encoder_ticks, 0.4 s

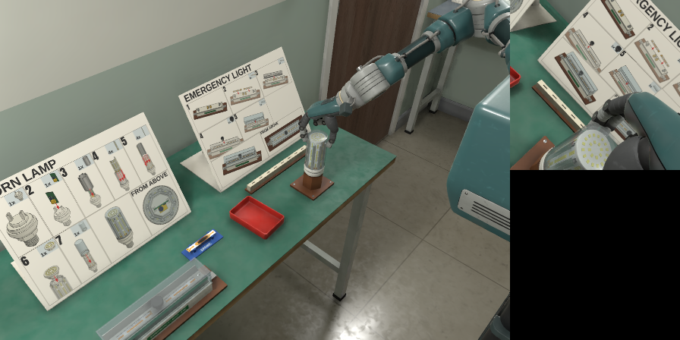R joints 94 51 -119 118 39 -48 77, 511 -113 168, 0 3 -100, 97 26 1, 50, tips 14 13 124, 24 78 125, 6 77 125, -10 43 56, -22 42 51. Torso joints 790. Base. Camera -21 679 874, 53 -54 -66, -72 -70 0
3119,2631,690,3390,2495,1503,2922,50,14,13,124,24,78,125,6,77,125,-10,43,56,-22,42,51,790,0,0,2048

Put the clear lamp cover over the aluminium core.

3029,2477,793,3358,2534,1040,3441,35,16,31,122,23,69,124,6,68,123,-11,42,56,-21,41,51,791,0,0,2048
